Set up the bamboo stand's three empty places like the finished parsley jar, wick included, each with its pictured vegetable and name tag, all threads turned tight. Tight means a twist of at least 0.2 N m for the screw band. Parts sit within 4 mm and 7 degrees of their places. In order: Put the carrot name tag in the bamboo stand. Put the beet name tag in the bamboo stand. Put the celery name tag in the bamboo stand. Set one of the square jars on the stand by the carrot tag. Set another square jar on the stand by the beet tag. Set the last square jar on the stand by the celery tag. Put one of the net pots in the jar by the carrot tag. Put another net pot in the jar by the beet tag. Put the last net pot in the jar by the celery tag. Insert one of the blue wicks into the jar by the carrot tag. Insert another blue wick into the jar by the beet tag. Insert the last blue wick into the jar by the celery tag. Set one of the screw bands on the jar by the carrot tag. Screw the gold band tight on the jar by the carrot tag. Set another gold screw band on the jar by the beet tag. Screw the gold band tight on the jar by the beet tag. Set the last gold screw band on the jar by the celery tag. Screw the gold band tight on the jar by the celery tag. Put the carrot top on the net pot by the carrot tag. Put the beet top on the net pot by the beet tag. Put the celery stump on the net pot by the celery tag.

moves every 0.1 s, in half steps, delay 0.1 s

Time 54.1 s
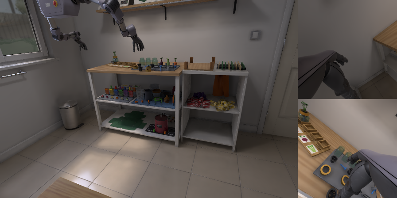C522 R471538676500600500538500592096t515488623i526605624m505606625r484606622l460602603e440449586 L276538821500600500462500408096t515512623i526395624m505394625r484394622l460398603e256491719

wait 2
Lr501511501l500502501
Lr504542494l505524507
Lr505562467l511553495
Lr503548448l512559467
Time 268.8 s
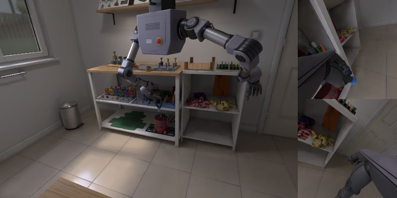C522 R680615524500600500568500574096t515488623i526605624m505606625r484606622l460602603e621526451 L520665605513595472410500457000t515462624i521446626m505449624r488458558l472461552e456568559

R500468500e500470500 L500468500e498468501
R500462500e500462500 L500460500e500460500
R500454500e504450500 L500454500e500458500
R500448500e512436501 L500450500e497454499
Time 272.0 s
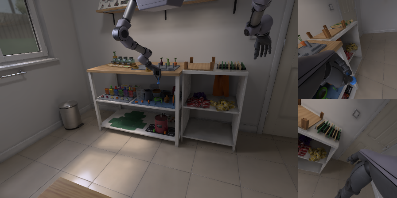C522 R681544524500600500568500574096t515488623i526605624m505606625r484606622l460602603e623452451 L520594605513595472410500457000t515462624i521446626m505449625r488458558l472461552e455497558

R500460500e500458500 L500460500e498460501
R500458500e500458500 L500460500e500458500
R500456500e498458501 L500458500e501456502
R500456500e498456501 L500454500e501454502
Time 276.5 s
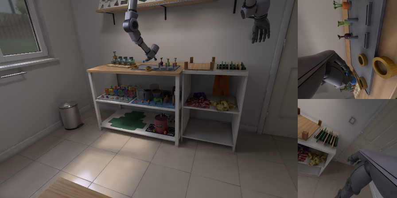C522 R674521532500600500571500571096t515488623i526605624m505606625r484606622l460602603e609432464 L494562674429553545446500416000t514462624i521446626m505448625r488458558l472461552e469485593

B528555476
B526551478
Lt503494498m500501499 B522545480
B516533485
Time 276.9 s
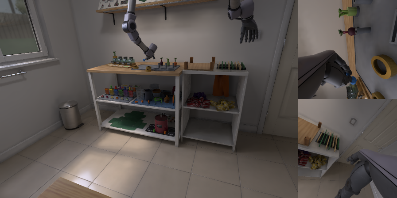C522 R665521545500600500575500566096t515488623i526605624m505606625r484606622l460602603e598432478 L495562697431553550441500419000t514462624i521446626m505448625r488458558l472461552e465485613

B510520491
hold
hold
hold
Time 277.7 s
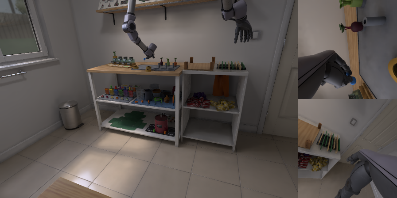C522 R661521550500600500577500564096t515488623i526605624m505606625r484606622l460602603e592432485 L495562708433553552439500421000t515462624i521446626m505449624r488458558l472461552e463485625

L500540500
L501556502
L501564502
L501560502
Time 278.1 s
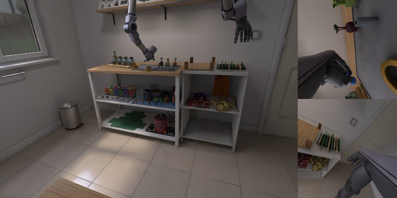C522 R661521550500600500577500564096t515488623i526605624m505606625r484606622l460602603e592432485 L495569708433553552439500421000t515462624i521446626m505449624r488458558l472461552e466486629

L500548500
L500532500
L500524500t501495499i500505498m500500501
L500514500t500498499i500502499m500500501
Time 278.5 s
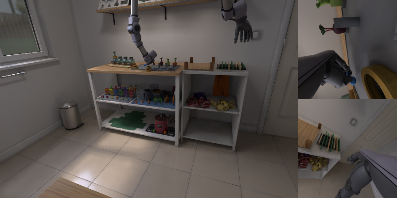C522 R661521551500600500577500564096t515488623i526605624m505606625r484606622l460602603e592432485 L495579708433553552439500421000t515462624i521446626m505449624r488458558l472461552e473488636

Lt500501500i500499500m500499500
hold
Lt500501500i500499500m500499499
Li500499500m500498500
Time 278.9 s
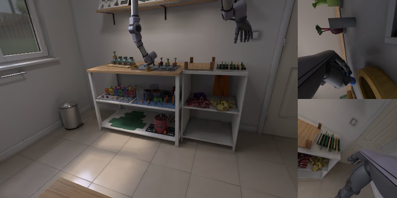C522 R661521550500600500577500564096t515488623i526605624m505606625r484606622l460602603e592432485 L495581708433553552439500421002t515463624i521444626m505448625r488458558l472461552e474488637

Lt500503500i500497500m500496500
Lt500506500i501492500m500492501r500501502l500501502
Lt500509500i501490500m500489501r500501505l500501504
Lt500508500i501492500m500490501r500501506l500501505
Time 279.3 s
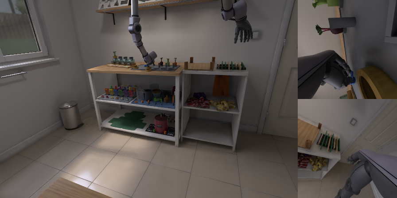C522 R661521551500600500577500564096t515488623i526605624m505606625r484606622l460602603e592432485 L495581708433553552439500421013t515468624i522439626m505441625r488459559l473461553e474488637

Lr500501505l500501505
Lt500502500r500501503
hold
Li500500499r500500501l500500501
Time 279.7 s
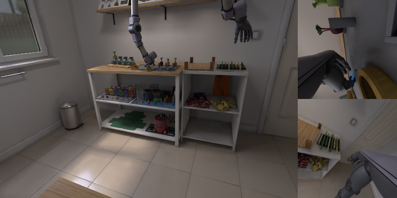C522 R661521551500600500577500564096t515488623i526605624m505606625r484606622l460602603e592432485 L495581708433553552439500421026t515474624i522433625m505433626r489460565l473462559e474488637

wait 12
L502500499
hold
hold
hold
L498486501496500496500
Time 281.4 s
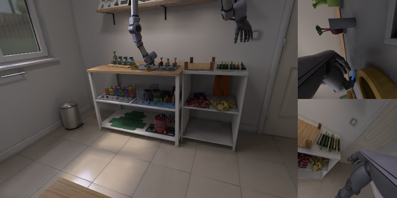C522 R661521551500600500577500564096t515488623i526605624m505606625r484606622l460602603e592432485 L495581708433553552439500421026t515474624i522433625m505433626r489460566l473462559e474488637

L496474502489500488500t500501500i500498500m500498500
L489474505480500474500t500504500i500495500m500495500
L488482511472500463500m500495500
L481484516460500448500
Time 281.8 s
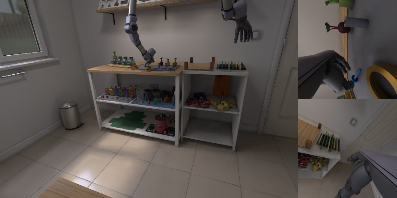C522 R661521550500600500577500564096t515488623i526605624m505606625r484606622l460602603e592432485 L494577709443570543439499421033t515477624i523429625m505429626r489460566l473462559e462486632

L480484514454500440500
L482484514458502443500
L488488511465500453500
L488492511467500456500
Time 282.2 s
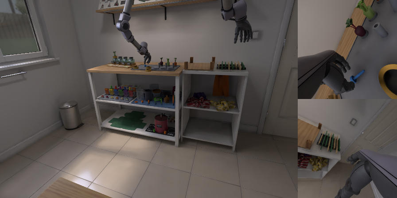C522 R661521551500600500577500564096t515488623i526605624m505606625r484606622l460602603e592432485 L492575711472594521438499422035t515478624i523428625m505428626r489460566l473462559e449482633

L488494511469500462500
L488496511474498466500
L490496507475498468500
L488496506476500470500
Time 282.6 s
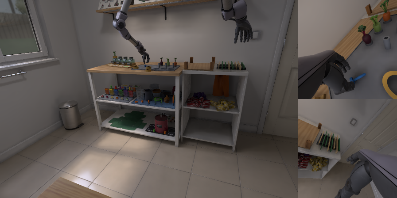C522 R661521550500600500577500564096t515488623i526605624m505606625r484606622l460602603e592432485 L491574712502600499438500421035t515478624i523428625m505428626r489460566l473462559e438476641

L489498505477500471500
L492498506478500473500
L494498505478500475500
L491498505479500477500
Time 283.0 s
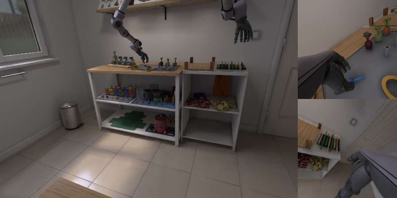C522 R661521550500600500577500564096t515488623i526605624m505606625r484606622l460602603e592432485 L489573713519597485438500422035t515478624i523428625m505428626r489460566l473462559e433473649

L491498505482500478500
L493500504482500478500
L494500505479500477500
L494498505478500475500
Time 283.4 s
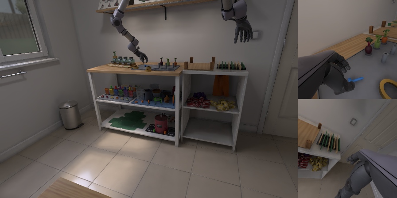C522 R661521551500600500577500564096t515488623i526605624m505606625r484606622l460602603e592432485 L488573713535589472438500422035t515478624i523428625m505428626r489460566l473462559e430468665

L496494509485500479500
L498496505492500488500
L500500500
hold
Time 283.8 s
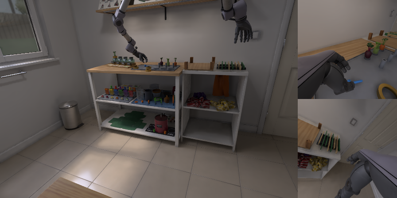C522 R661521551500600500577500564096t515488623i526605624m505606625r484606622l460602603e592432485 L488572715544583466438500422035t515478624i523428625m505428626r489460566l473462559e432467670

hold
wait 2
L499520498500502500500
L497540499500504500500
L499550498500504500500
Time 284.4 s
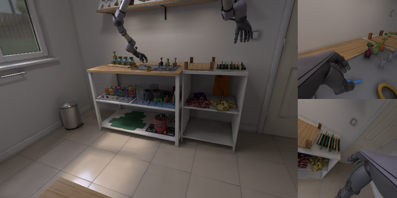C522 R661521551500600500577500564096t515488623i526605624m505606625r484606622l460602603e592432485 L488573714543583465438500422035t515478624i523428625m505428626r489460566l473462559e434468670

L500544500
L500528500
hold
hold
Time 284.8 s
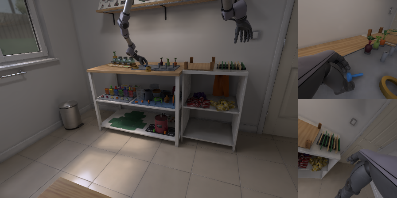C522 R661521551500600500577500564096t515488623i526605624m505606625r484606622l460602603e592432485 L488582714543583464436500423035t515478624i523428625m505428626r489460566l473462559e445474673

Lt500498500i500501500m500502500
Lt500494500i500504500m500505500
Lm500506500
Lt500495500i500504500m500506500
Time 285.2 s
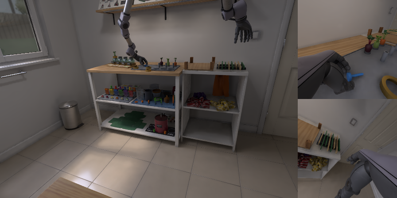C522 R661521551500600500577500564096t515488623i526605624m505606625r484606622l460602603e592432485 L488582714543583464436500423031t515476624i523429625m505430626r489460566l473462559e445474673

Lt500496500i500504500m500506500
Lt500496500i500504500m500506499
Lt500496500i500504500m500506499
Lt500501500i500504500m500501499
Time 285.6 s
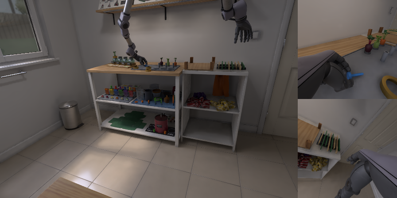C522 R661521551500600500577500564096t515488623i526605624m505606625r484606622l460602603e592432485 L488582714543583465436500423021t515471625i522435625m505436626r489460566l473462559e445474673

Lt500497499i500499500m500502499
Lt501492498i500501500m500503499r500500499l500500499
Lt501490498m500504499r500500497l500500497
Lt501492498i500503499
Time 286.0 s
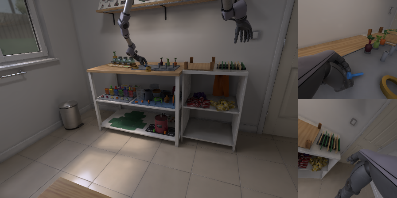C522 R661521551500600500577500564096t515488623i526605624m505606625r484606622l460602603e592432485 L488582714543583464436500423019t515470624i522435625m505436626r489460565l473462559e445474673

Lm500505498r500500497l500500498
Lr500500497l500500498
Li500504499l500500498
L500498500r500500497l500500498
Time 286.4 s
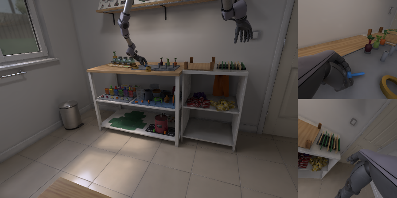C522 R661521551500600500577500564096t515488623i526605624m505606625r484606622l460602603e592432485 L488582714543583464436500423017t515468624i522435625m505438625r489460561l473462556e445474673

L496484502501500502500
L494468505501500506500t500494499m500502500r500499498l500499498
L484462517507498519500
L480464526512498528500
